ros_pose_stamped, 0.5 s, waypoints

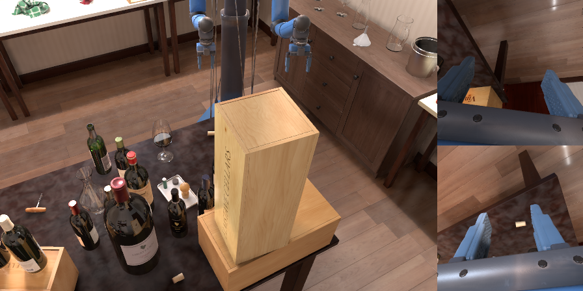R 365 -180 1025, 19 -1 -98, -10 99 -3, 56. L 500 279 1095, 33 0 -94, -1 100 0, 94. Base. Camera 2057 -165 2188, -69 2 -73, 3 100 1
right_pose: {position: {x: 0.3654, y: -0.1798, z: 1.0252}, orientation: {x: -0.053, y: 0.994, z: -0.012, w: 0.097}}
right_gripper: {position: 0.0560}
left_pose: {position: {x: 0.5001, y: 0.2788, z: 1.0947}, orientation: {x: -0.004, y: 0.986, z: -0.002, w: 0.168}}
left_gripper: {position: 0.0940}
base: {forward: 0.0000, left: 0.0000, turn_left: 0.000}

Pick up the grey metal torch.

right_pose: {position: {x: 0.3655, y: -0.1804, z: 1.0250}, orientation: {x: -0.053, y: 0.994, z: -0.012, w: 0.097}}
left_pose: {position: {x: 0.5002, y: 0.2781, z: 1.0951}, orientation: {x: -0.004, y: 0.986, z: -0.001, w: 0.168}}
base: {forward: -0.0037, left: 0.0135, turn_left: -0.007}
